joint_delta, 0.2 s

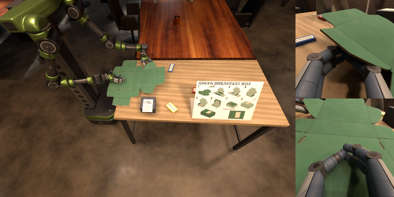R joints -17 -33 118 59 -27 29, 445 -102 822, 96 0 -28, 5 -98 17, 0, tips 0 -3 145, 12 5 146, -12 6 146. L joints 5 26 55 76 -94 -7, 695 56 839, 63 -75 -22, -78 -62 -11, 0, tips 0 2 144, 12 -6 146, -12 -6 146. Torso joints 561. Base. Camera 834 -982 1817, -11 56 -82, 99 10 -7

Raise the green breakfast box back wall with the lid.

R504502489506493502500t500502499i500498499m500498500 L501486559447476453500t500500499i500500499m500500500 T499 B500500500
